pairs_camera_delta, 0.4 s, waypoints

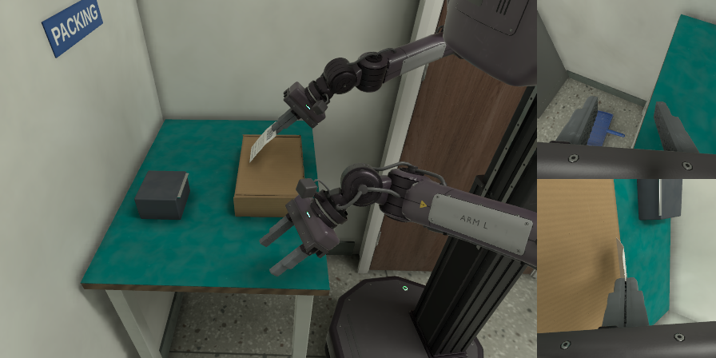R 23 -137 946, -71 53 46, -70 -57 -43, 0. L 7 141 664, -73 64 25, -28 -61 74, 60. Base. Camera 685, -1 -77 -64

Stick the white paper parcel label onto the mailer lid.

R: position x=+12 y=+30 z=+24 rotation rx=+0.0 ry=+0.0 rz=+0.0 grip=-1 | L: position x=+0 y=+0 z=+0 rotation rx=+0.0 ry=+0.1 rz=-0.1 | base forward=+0 left=+0 turn_left=+0.0
